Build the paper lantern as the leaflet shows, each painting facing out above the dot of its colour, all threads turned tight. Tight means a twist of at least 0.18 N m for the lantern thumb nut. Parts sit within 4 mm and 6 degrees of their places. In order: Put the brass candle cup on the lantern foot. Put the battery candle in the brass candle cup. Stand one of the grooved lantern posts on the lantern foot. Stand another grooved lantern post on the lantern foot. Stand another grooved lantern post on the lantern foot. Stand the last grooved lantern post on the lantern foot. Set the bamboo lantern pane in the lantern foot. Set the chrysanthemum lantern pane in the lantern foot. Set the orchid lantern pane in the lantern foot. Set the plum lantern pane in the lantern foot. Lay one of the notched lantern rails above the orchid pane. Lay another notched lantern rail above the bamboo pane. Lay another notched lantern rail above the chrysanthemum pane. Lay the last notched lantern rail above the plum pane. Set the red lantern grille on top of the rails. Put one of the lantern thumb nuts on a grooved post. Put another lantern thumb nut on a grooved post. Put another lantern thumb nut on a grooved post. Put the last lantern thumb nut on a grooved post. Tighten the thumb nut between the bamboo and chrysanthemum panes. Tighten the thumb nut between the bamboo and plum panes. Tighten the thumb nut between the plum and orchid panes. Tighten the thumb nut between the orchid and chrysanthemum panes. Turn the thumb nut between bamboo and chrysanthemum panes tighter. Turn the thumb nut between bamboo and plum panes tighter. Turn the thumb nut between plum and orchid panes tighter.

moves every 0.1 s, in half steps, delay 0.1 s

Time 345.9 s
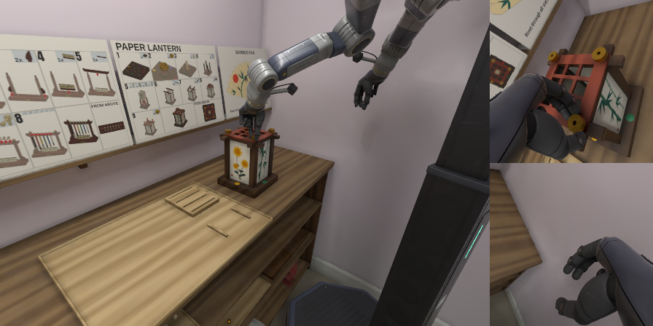C524 R617538487500600500503500600034t515523625i524571626m506571625r490540567l479539560e594460392 L514561453500600500518500402023t515473624i524434625m506435626r490460566l479461559e581481448

Lt500496500i500505500m500501500
Lt500501500i500506500
Lt500494498i499502499m500503498
Lt501487496i499505498m500507497r500499498l500499498
Li499504498r500500497l501500497
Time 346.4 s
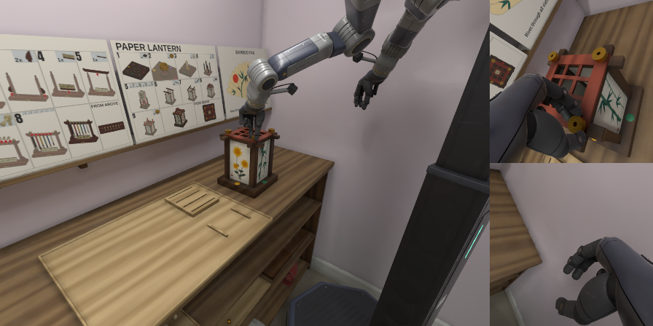C524 R617538487500600500503500600034t515523625i524571626m506571625r490540567l479539560e594460392 L514561453500600500518500402019t515472624i524438626m506437625r490460566l479461559e581481448

L501498499500502500500t501486496i499506498m500507497r500500497l501500497
L501498499500516500500t501486496m500508497r500500497l501500497
L501498501500534500500r500500497e481526491
L500498500500556500500r500500497l500500498
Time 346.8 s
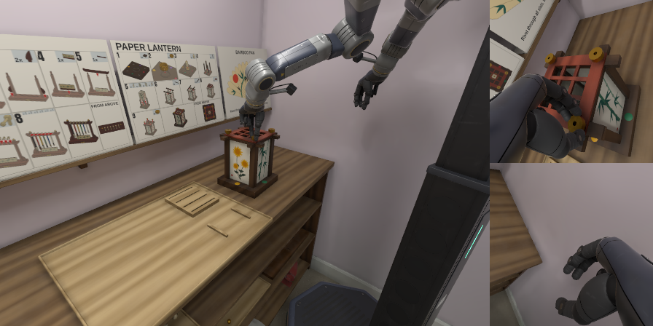C524 R617538487500600500503500600034t515523625i524571626m506571625r490540567l479539560e594460392 L514561453500600500510500400017t516470624i524439625m506437625r490460562l479461555e580482447

L501498499500574500500r500500497l500500498e456552475
L503498497500582500500t500485496i499507498l500500498
L501498499500584500500r500499498l500499498e450544472
L501498499500584500500t500483495m500508497
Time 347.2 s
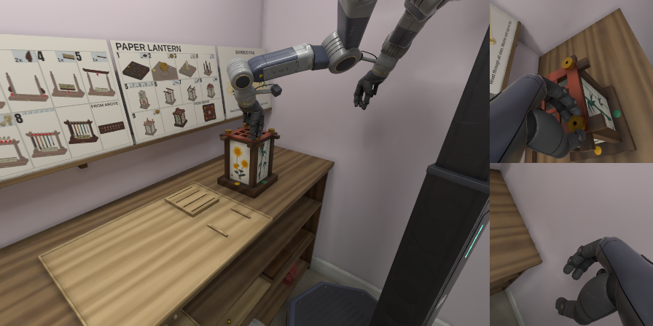C524 R617538487500600500503500600034t515523625i524571626m506571625r490540567l479539560e594460392 L514561453500600499455499410017t516470624i524439625m506437625r491460558l479461553e572493442

L503498497501578499500t500481494i498509497m500509496r499499499l500499499
L503498497501548499500m499510496r499499499l500499499e473512492
hold
L503498500500500500500t499484495i499508497m499509497r500499499l500499499
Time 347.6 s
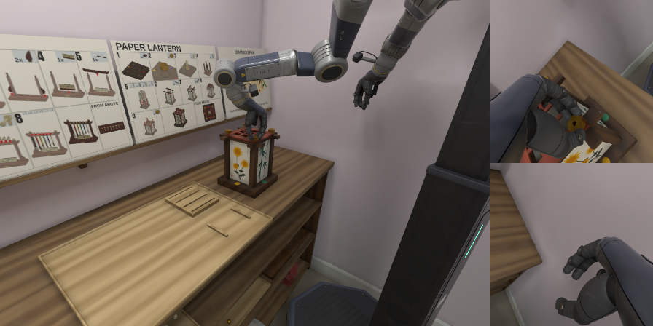C524 R617538487500600500503500600034t515523625i524571626m506571625r490540567l479539560e594461392 L514561453500600500420500439017t516470624i523438625m506437625r490459557l478459552e564499438

Lt499487496i499506498m500507498r500499499
Lr500498499
Lt499490498i499505499m500505498r500499500
Lt500496499i500502499m500502499r500501500
L501498499500496500500t500501500i500499500m500499500
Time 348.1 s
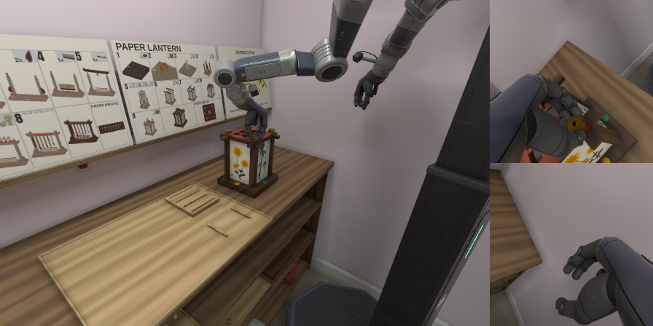C524 R617538487500600500503500600034t515523625i524571626m506571625r490540567l479539560e594460392 L514561453500600500421500439018t516470624i524438625m506437626r490457556l478458551e564498438

L501498499500488500500t500502500i500498500m500498500
L503498500500474500500t500503500i500497500m500497500
L503498500500446500500t500504500i500496500m500496500
L501500499500420503500t500505500i500493500m500494500r500501502l501502503e543468523
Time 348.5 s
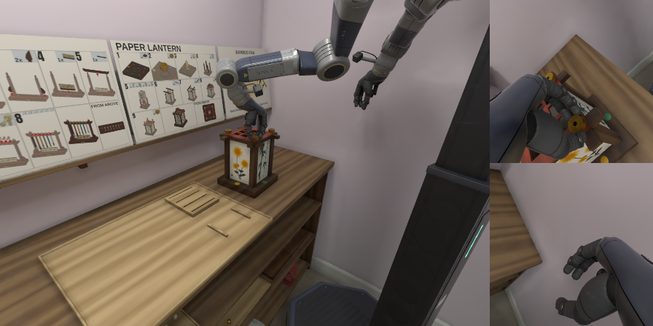C524 R617538487500600500503500600034t515523625i524571626m506571625r490540567l479539560e594460392 L514561453500600500431500427023t516473625i524436625m506434626r490459556l478458551e565498439

L501498499500410503500r500501506l501502506
L504498499500408500500t499502500r500501505l500501504e554446532
L504498499500408500500m501499500l500501502
L501498499500414500500r500499504l500500502e547430530
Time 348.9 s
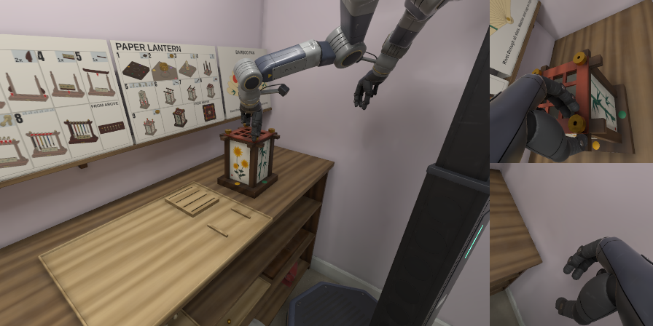C524 R617538487500600500503500600034t515523625i524571626m506571625r490540567l479539560e594460392 L514561453500600500493500400033t515477625i524429625m506429626r490460561l478460556e576489444

L503498497500448500500r500500504
L503500497499484501500l500500502
L501500499499498501500r500500502l500500502
L500498500
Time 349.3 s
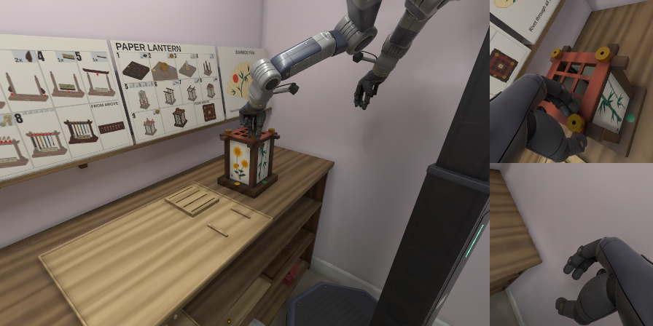C524 R617538487500600500503500600034t515523625i524571626m506571625r490540567l479539560e594460392 L514561453500600500525500403034t515478625i524429625m507429626r490460565l478461558e582479448

L500494500
L500476500
L501458499
L503454497e504478510
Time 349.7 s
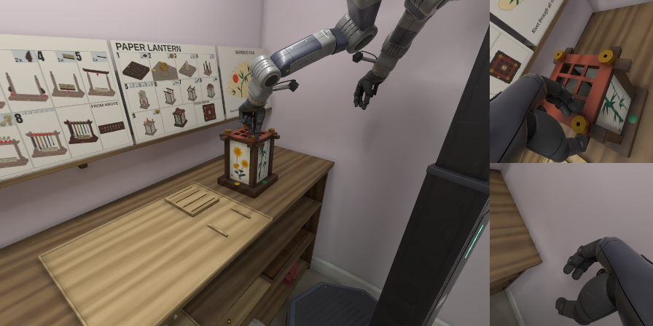C524 R617538487500600500503500600034t515523625i524571626m506571625r490540567l479539560e594460392 L514556453500600500525500403034t515478625i524429625m507429626r490459566l478460559e583478449

L503460500e501478510
L501476499
hold
hold
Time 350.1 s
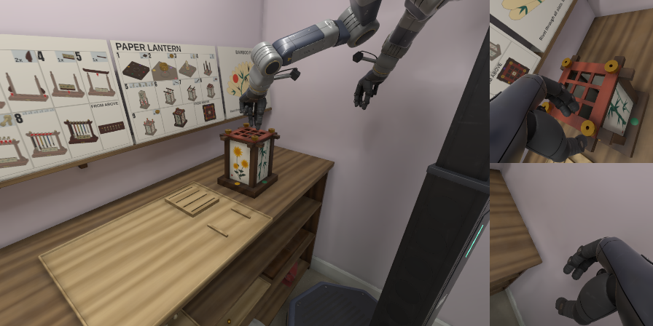C524 R617538487500600500503500600034t515523625i524571626m506571625r490540567l479539560e594460392 L514551453500600500525500403034t515478625i524429625m507429626r490459566l478460559e584475450

hold
hold
L501500499
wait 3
L499496499
L492488497501498501500
L485478495504496502500e493508498
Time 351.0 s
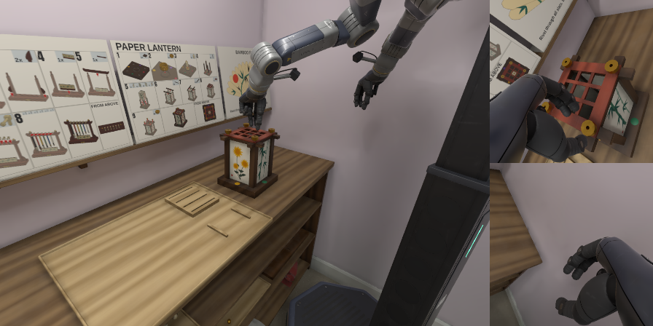C524 R617538487500600500503500600034t515523625i524571626m506571625r490540567l479539560e594460392 L513551453500600500525500403034t515478625i524429625m507429626r490459566l478460559e584475450

L476466495506494500500e490512498
L469452493506492500500e487514498
L464440493506490503500e486516497
L461432493507490505500e485518495
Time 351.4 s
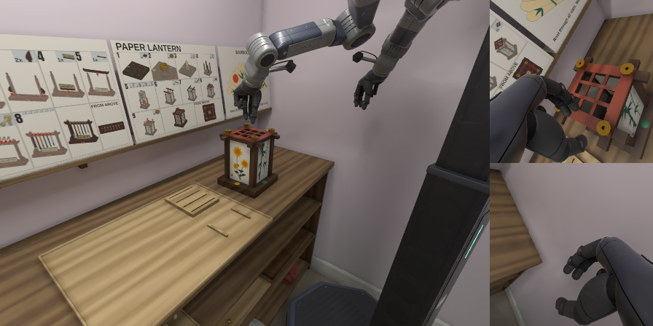C524 R617538487500600500503500600034t515523625i524571626m506571625r490540567l479539560e594460392 L508543452499600503529503404034t515478625i524429625m507429626r490459566l478460559e582477450

L461424493510492508500e480522493
L461416495511494509500e476526492
L463410501511498512500e474532489
L467408506509506519500e474536486
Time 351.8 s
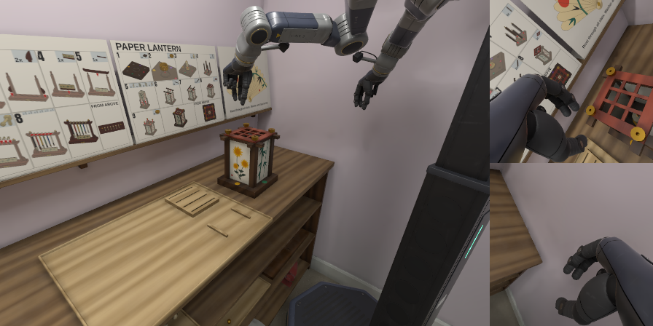C524 R617538487500600500503500600034t515523625i524571626m506571625r490540567l479539560e594460392 L499527451494599509535511407034t515478625i524429625m507429626r490459566l478460559e578481449

L474408510509512524500e472538482
L481410518507520531500e473542476
L489416524504526534500e469544472
L500426527501528534500e468546465
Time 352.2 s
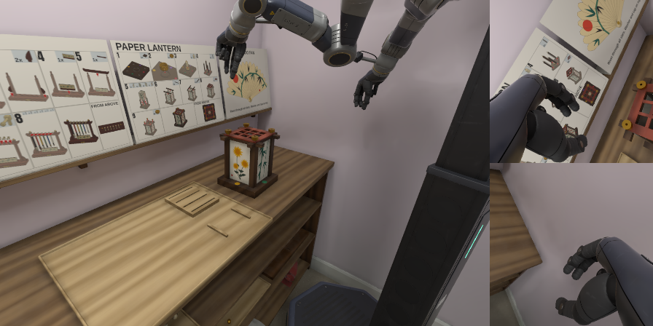C524 R617538487500600500503500600034t515523625i524571626m506571625r490540567l479539560e594460392 L492507454477596516524522405034t515478625i524429625m507429626r490459566l478460559e572490445

L509442530497530530500e466550457
L513464529496526522500e465554450
L514492528494520514500e466558439
L517520525490512501500e469560428
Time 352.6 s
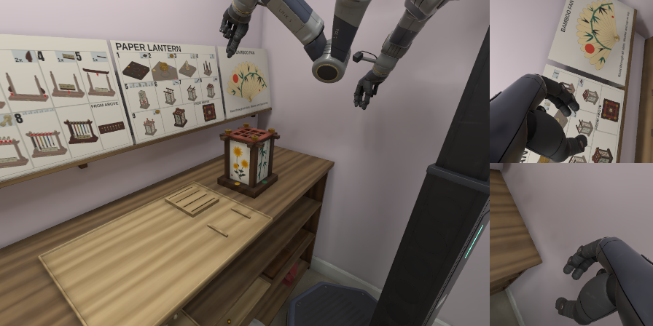C524 R617538487500600500503500600034t515523625i524571626m506571625r490540567l479539560e594461392 L492494462460589521497522402034t515478625i524429625m507429626r490459566l478460559e562504432

L519546521491502490500e474556418
L519564515491494481500e482550416
L522574507490490477500e490540417
L525580501490488474500e495532421
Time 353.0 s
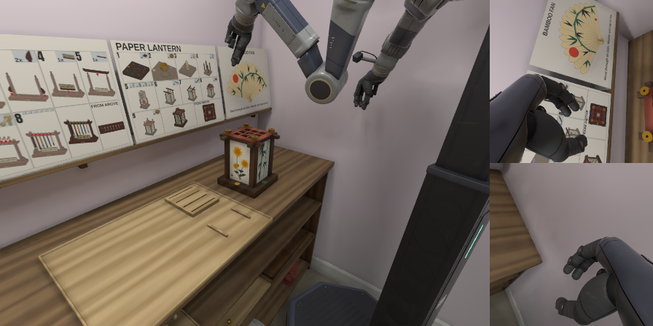C524 R617538487500600500503500600034t515523625i524571626m506571625r490540567l479539560e594461392 L496503466467593515497515401034t515478625i524429625m507429626r490459566l478460559e559513419

L529580496491488473500e500526426
L530574491493488474500e504520436
L532566490493488477500e507514445
L532558490494490478500e508510452
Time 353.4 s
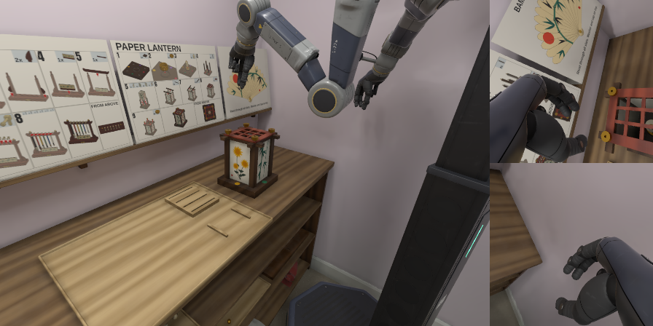C524 R617538487500600500503500600034t515523625i524571626m506571625r490540567l479539560e594460392 L503522464488599504509506401034t515478625i524429625m507429626r490459566l478460559e559519400

L527546491495490483500e507506464
L522532491496494487500e505504473
L513518493497496494500e504502483
L507508496e502502493
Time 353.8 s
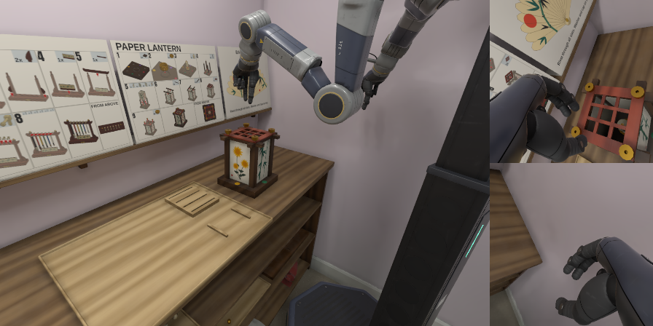C524 R617538487500600500503500600034t515523625i524571626m506571625r490540567l479539560e594460392 L508531463499600500515501401034t515478625i524429625m507429626r490459566l478460559e560520395

L506502500500500500500
hold
hold
L501498499
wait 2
L503496500
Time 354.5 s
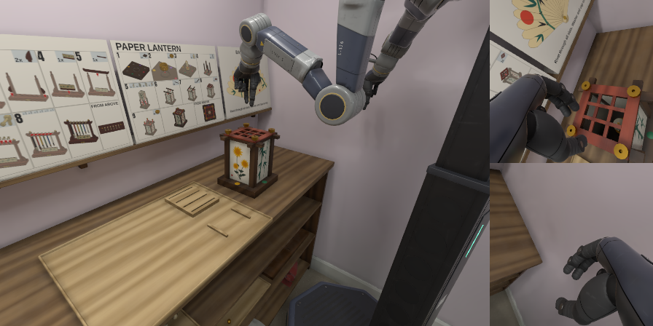C524 R617538487500600500503500600034t515523625i524571626m506571625r490540567l479539560e594460392 L508533462500600500516500401034t515478625i524429625m507429626r490459566l478460559e560520394

L504494507503500500500
L505490514
L505486520506500500500
L505482526508502500500e488498505
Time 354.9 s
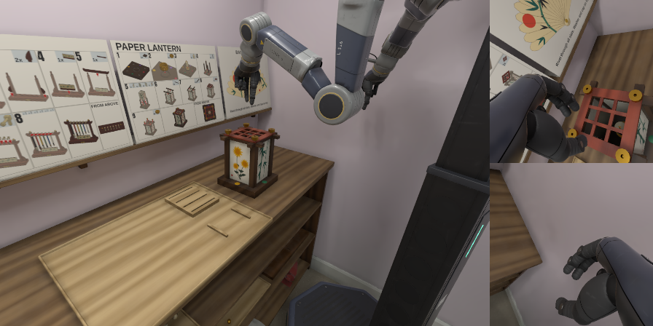C524 R617538487500600500503500600034t515523625i524571626m506571625r490540567l479539560e594460392 L509531465500600502516502401034t515478625i524429625m507429626r490459566l478460559e560520395

L506480533510502502500e484498504
L506476536510502502500e483498508
L508470541513502502500e481498512
L506466546514502503500e478498512
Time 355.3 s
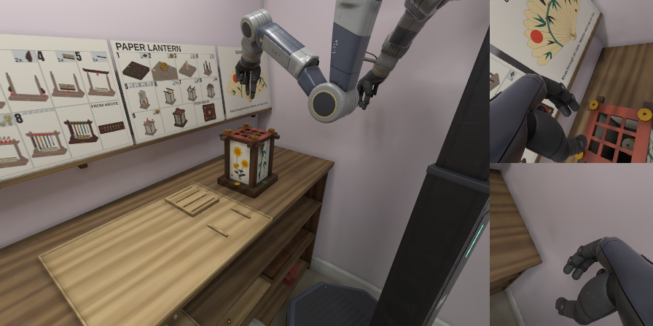C524 R617538487500600500503500600034t515523625i524571626m506571625r490540567l479539560e594460392 L509526472499600509515509401034t515478625i524429625m507429626r490459566l478460559e557520396

L508464547514502503500e475496512
L508462547514504503500e471494510
L509460549514504503500e468494510
L511460547514504503500e464492508
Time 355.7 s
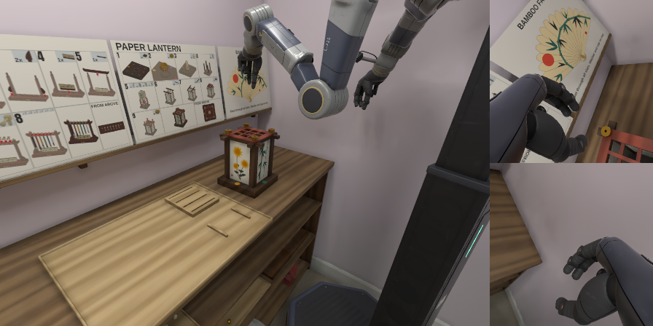C524 R617538487500600500503500600034t515523625i524571626m506571625r490540567l479539560e594460392 L511519484497598519512519403034t515478625i524429625m507429626r490459566l478460559e551519399

L512464543514504503500e460492504
L512468540511504503500e457490501
L511472536510504505500e456488499
L511478533508506503500e455488495
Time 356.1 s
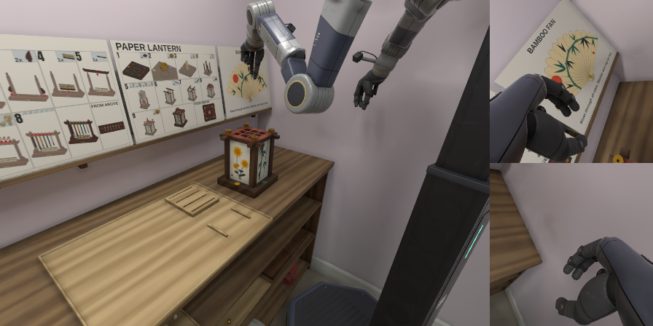C524 R617538487500600500503500600034t515523625i524571626m506571625r490540567l479539560e594461392 L513511494495596528508528404034t515478625i524429625m507429626r490459566l478460559e543517400

L512488527506506503500e452486489
L512496522504504504500e451484485
L511506515501504504500e453484481
L508516506499504501500e453482478
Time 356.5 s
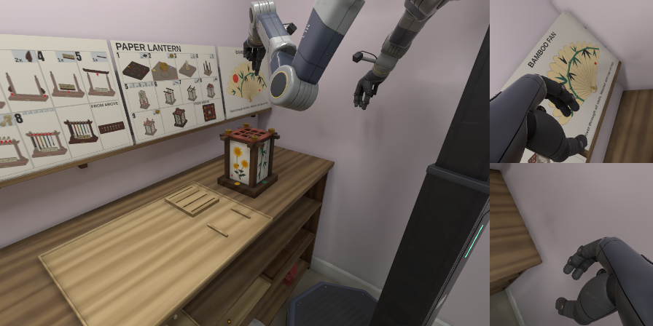C524 R617538487500600500503500600034t515523625i524571626m506571625r490540567l479539560e594460392 L514509500494595531504531405034t515478625i524429625m507429626r490459566l478460559e532514398

L506526500496502501500e453480472
L503536494493502501500e455478471
L501544486492500500500e458478468
L500550479490500498500e462478464
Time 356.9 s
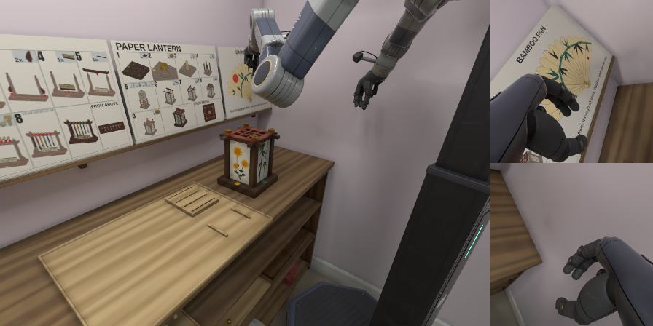C524 R617538487500600500503500600034t515523625i524571626m506571625r490540567l479539560e594460392 L515516499493596527502527404034t515478625i524429625m507429626r490459566l478460559e522510392

L497556473487498498500e465478464
L494560467486498497500e468476465
L493560463486496497500e472478463
L493560460486496497500e478478464
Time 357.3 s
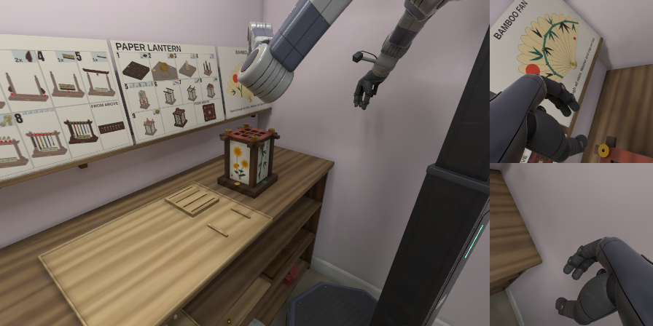C524 R617538487500600500503500600034t515523625i524571626m506571625r490540567l479539560e594461392 L513529493495598518504518402034t515478625i524429625m507429626r490459566l478460559e515505384

L493558457486496497500e480480467
L492554456487496495500e483480467
L495550456487496495500e486482470
L496544460489494497500e488484475
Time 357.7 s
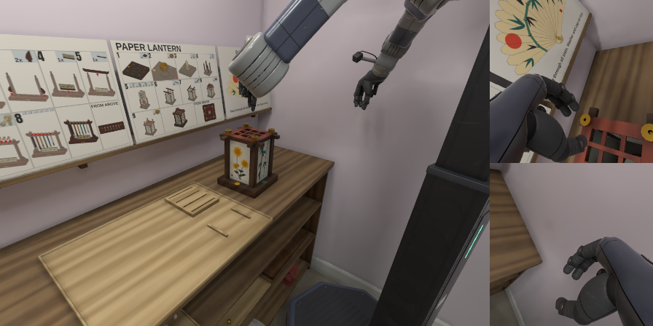C524 R617538487500600500503500600034t515523625i524571626m506571625r490540567l479539560e594460392 L511542483497600508508508401034t515478625i524429625m507429626r490459566l478460559e510501376

L497536464492496497500e491488478
L497528470493496498500e492490483
L500522476493498498500e495492488
L502514485496498498500e496494493
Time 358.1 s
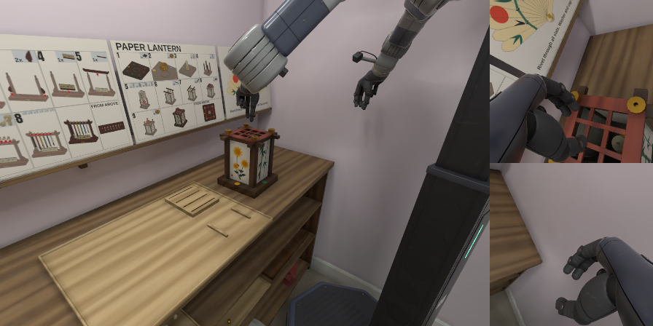C524 R617538487500600500503500600034t515523625i524571626m506571625r490540567l479539560e594461392 L510550475499600502511502401034t515478625i524429625m507429626r490459566l478460559e509498371

L500506492
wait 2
L504498499
hold
L505500493500502500500
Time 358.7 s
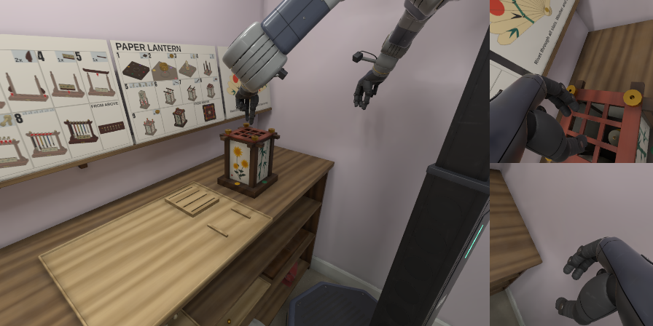C524 R617538487500600500503500600034t515523625i524571626m506571625r490540567l479539560e594461392 L510552474500600500512500401034t515478625i524429625m507429626r490459566l478460559e508497370

L508504476500504500500
L512510454500506500500
L517516427500510500500
L519516417500512500500
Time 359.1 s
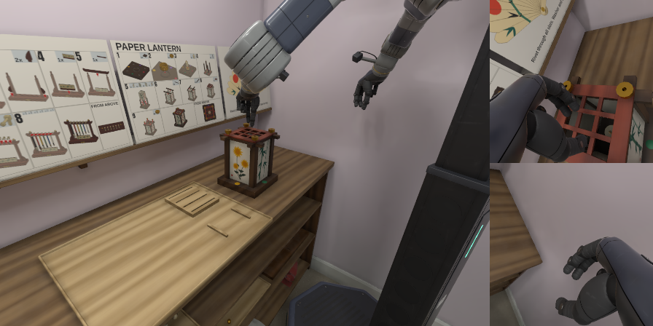C524 R617538487500600500503500600034t515523625i524571626m506571625r490540567l479539560e594461392 L511553469500600500509500400034t515478625i524429625m507429626r490459566l478460559e510497364

L517514427497510500500
L514512450497506500500
L507506478
hold
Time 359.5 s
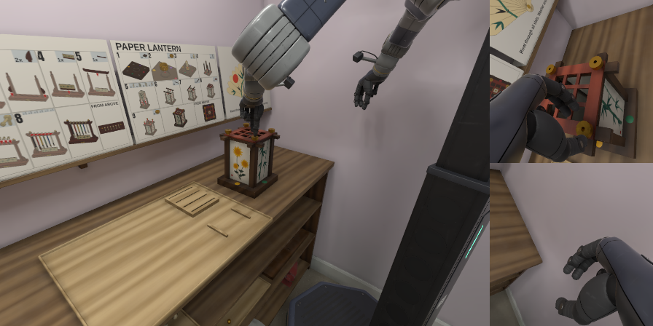C524 R617538486500600500503500600034t515523625i524571626m506571625r490540567l479539560e594461392 L514556453500600500502500400034t515478625i524429625m507429626r490459566l478460559e513493351

hold
hold
L503510497500502500500
L503520497
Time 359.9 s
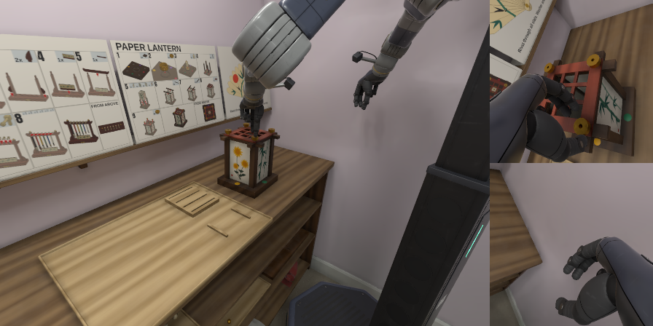C524 R617538487500600500503500600034t515523625i524571626m506571625r490540567l479539560e594461392 L514557453500600499502499400034t515478625i524429625m507429626r490459566l478460559e513493351

L501520499
L503514500
hold
L503502500
